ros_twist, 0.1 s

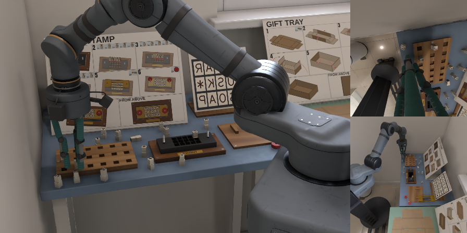R 647 31 60, 1 1 -100, 97 -26 1, 26. Base. Camera -56 813 658, 43 -80 -43, -89 -46 -2

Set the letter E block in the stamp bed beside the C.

twist: {linear: {x: 0.001, y: 0.004, z: -0.055}, angular: {x: 0.00, y: -0.01, z: 0.04}}
gripper: {position: 0.026}
cmd_vel: {linear: {x: 0.000, y: 0.000}, angular: {z: 0.00}}
